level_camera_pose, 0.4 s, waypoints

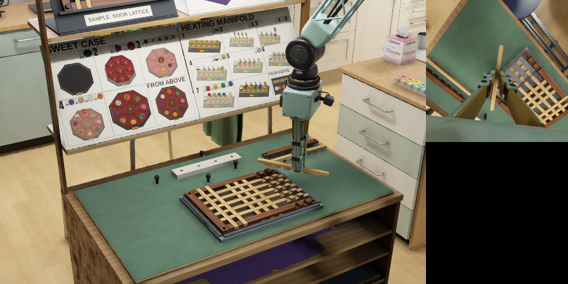R 246 857 1562, 1 100 1, -41 1 -91, 11. Base. Camera 950, 0 45 89, 100 0 0
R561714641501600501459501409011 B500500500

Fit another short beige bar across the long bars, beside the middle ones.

R552714630500600500429500429000
